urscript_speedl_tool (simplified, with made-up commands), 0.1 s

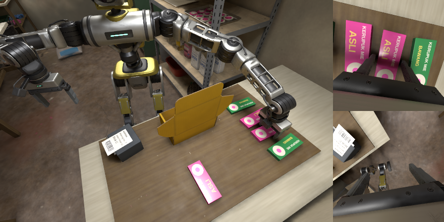R -456 422 426, 0 100 0, -100 0 -9, 110. L 427 630 389, 23 97 10, 39 0 -92, 71. Base. Camera 662, -5 77 64, 100 7 0

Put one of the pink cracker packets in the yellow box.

right: speedl(in_tool([0.000, 0.000, 0.000, 0.00, 0.00, 0.00]), a=5)
right: rq_move(0)
left: speedl(in_tool([-0.002, 0.002, 0.004, 0.00, 0.00, 0.00]), a=5)
left: rq_move(90)
set_base([0.000, 0.000, 0.00])
